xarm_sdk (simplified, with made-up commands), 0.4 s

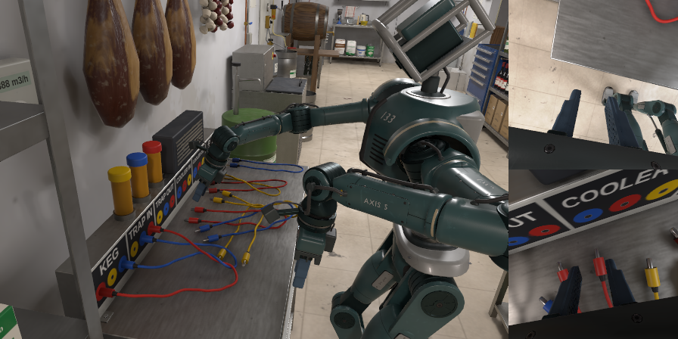R 623 -18 70, 40 -3 -91, -9 -100 -1, 32. L 286 379 142, 14 0 -99, 2 -100 0, 32. Base. Camera 273 1003 647, 16 -90 -42, -98 -19 3
right.set_servo_cartesian([622.9, -18.5, 69.7, -179.3, -23.8, -5.3])
right.set_gripper_position(245)
left.set_servo_cartesian([286.0, 378.6, 141.7, 179.8, -7.8, 0.9])
left.set_gripper_position(249)
base.move(0.0, 0.0, 0.0)

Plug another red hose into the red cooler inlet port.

right.set_servo_cartesian([619.8, -21.1, 49.9, -179.0, -21.2, -4.5])
left.set_servo_cartesian([286.2, 378.9, 141.7, 179.8, -7.7, 0.9])
base.move(0.2, 0.0, 0.0)
